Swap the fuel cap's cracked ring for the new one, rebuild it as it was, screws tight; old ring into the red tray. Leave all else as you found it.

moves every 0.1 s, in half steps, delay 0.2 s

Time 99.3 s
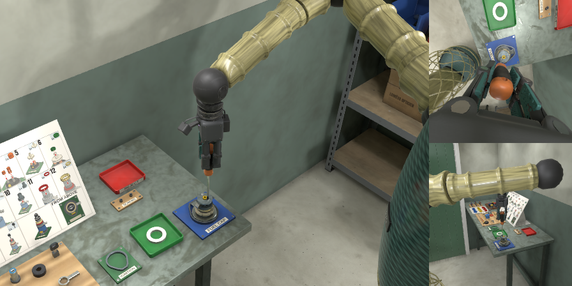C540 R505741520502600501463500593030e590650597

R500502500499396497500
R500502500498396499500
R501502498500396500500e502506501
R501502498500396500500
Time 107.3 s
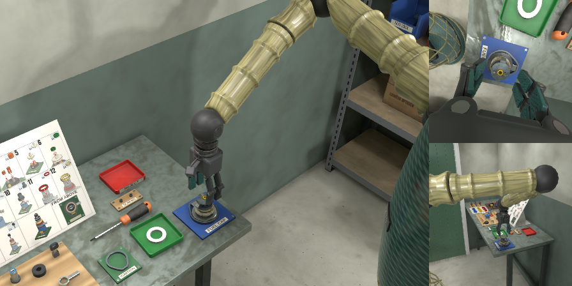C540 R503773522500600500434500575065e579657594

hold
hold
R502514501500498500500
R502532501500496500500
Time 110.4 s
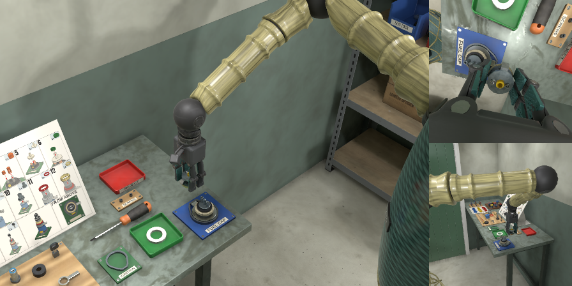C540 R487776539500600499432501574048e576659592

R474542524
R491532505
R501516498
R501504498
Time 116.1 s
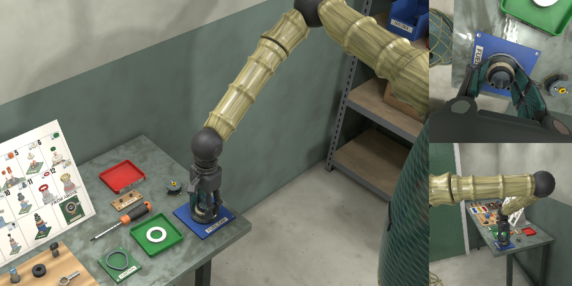C540 R503790522500600500432500574054e574663591

R501500498500500500496
R501498498e504508502
R500484500
R500468500
R501454498
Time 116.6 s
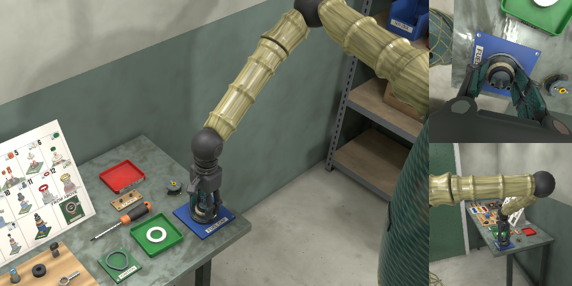C540 R503790522500600500432500574054e575664592

R501450498
R496448500500498500500
R489452504500492500500
R466472518500476500500
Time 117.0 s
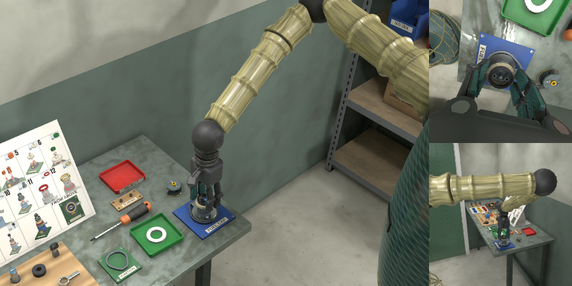C540 R503780522500600500432500574054e578659593

R443492532500460500500
R421502542501448498500e470506485
R412502547500440500500
R411502551500438500500
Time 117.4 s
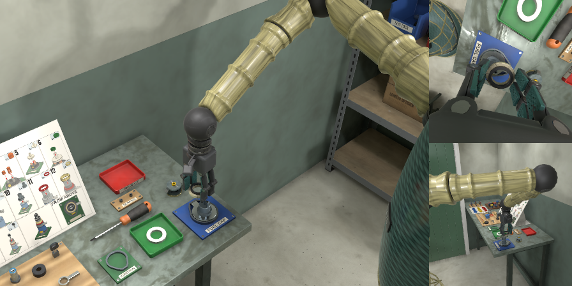C540 R494775528500600500418500557054e575657592

R408500552499436502500
R408500552501436503500
R411502551501436503500
R409500550501436503500
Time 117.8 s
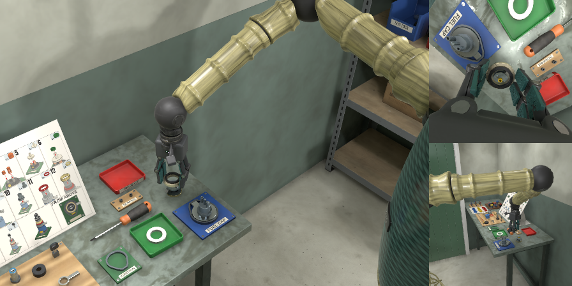C540 R474775539501600499401501512054e566659587

R408502552500436500500
R409508550500436500500
R414518548501438503500
R431532538501448503500
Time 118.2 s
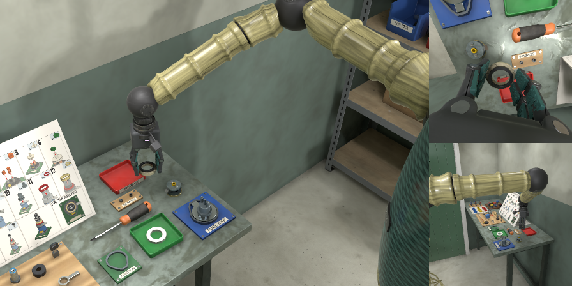C540 R454776551501600499406501465054e556664579

R451540527501460503500
R474538515501478503500
R491530505501492503500
R500516500
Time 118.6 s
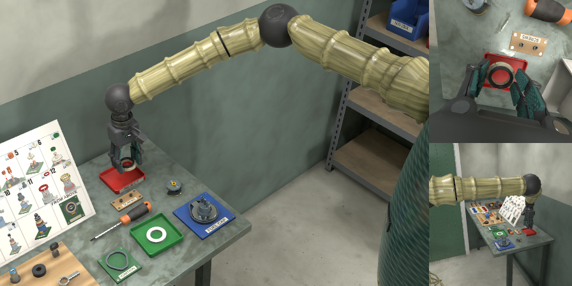C540 R441783558501600499424500434054e548673572

R503506499502500501500
hold
hold
hold
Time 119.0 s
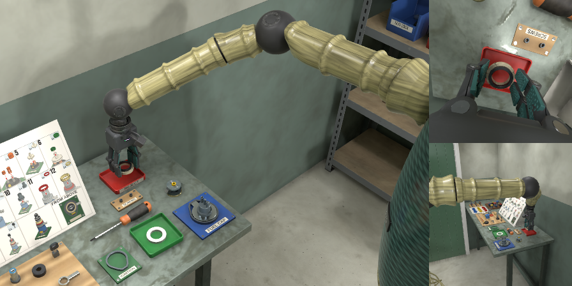C540 R440786559500600500425500433054e547674572

R492500499
R486504498
R487520499
R494536499
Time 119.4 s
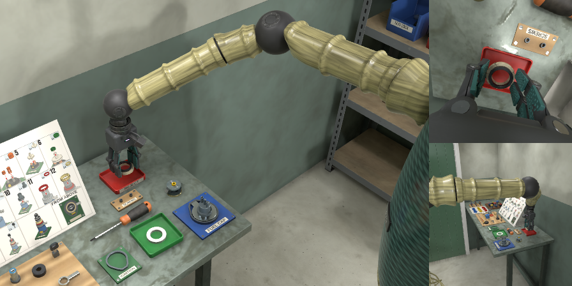C540 R439787559500600500425500433054e546675571

R500540500
R501534498
R501526498
R500516500
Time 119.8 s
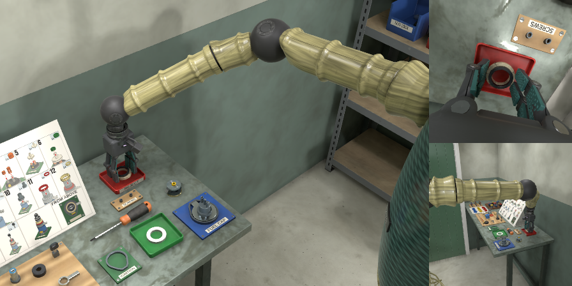C540 R438794559500600500425500433054e544680568

R501510498
hold
hold
R500506500500500500510
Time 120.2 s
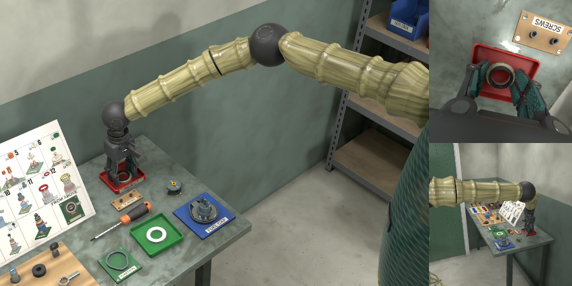C540 R438796559500600500425500433054e544681567

R500502500500500500509
hold
R503498499
hold
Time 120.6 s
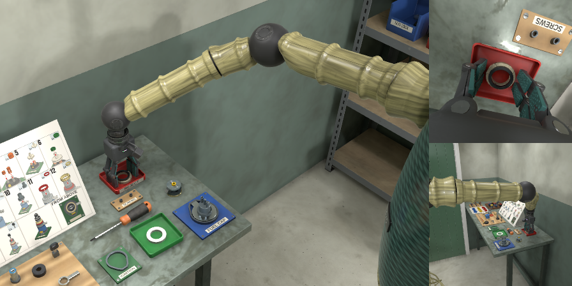C540 R438797559500600500425500433063e544681568

hold
hold
R500480500
R501460498500502500507
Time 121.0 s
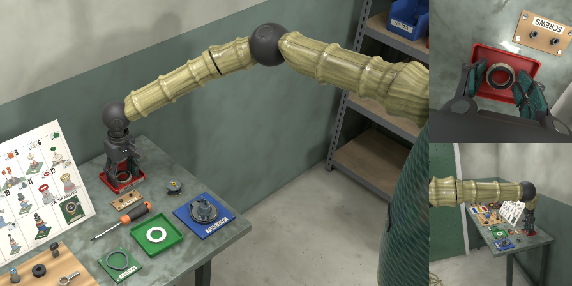C540 R438797559500600500425500433063e544681568

R505450489500508500500
R513454475500518500500
R528466449500540500500
R541476424500562500500
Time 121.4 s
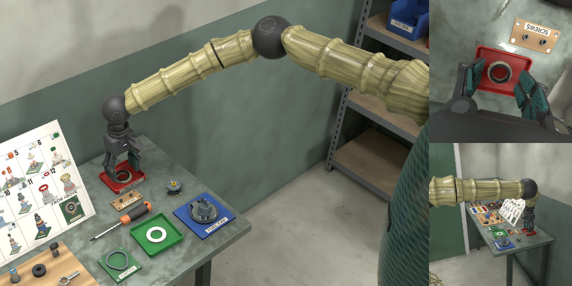C540 R440788556500600500421500439070e546675571

R548484410501570498500
R550488410501570498500e508474508
R550490410500572500500
R550492410498572499500
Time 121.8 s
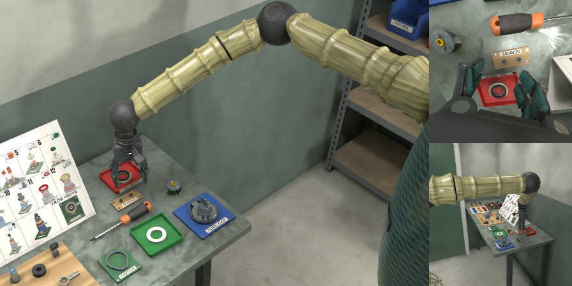C540 R450784536500600501400500490070e548667573

R550492410498572499500
R550492408501572498500
R550490408501572498500
R549492408498572499500
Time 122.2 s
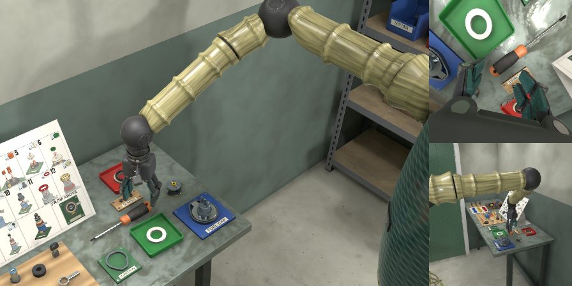C540 R460782519500600501407499538070e548661572

R542500422500562500500
R534512443500548500500
R520522465498530499500
R507528483
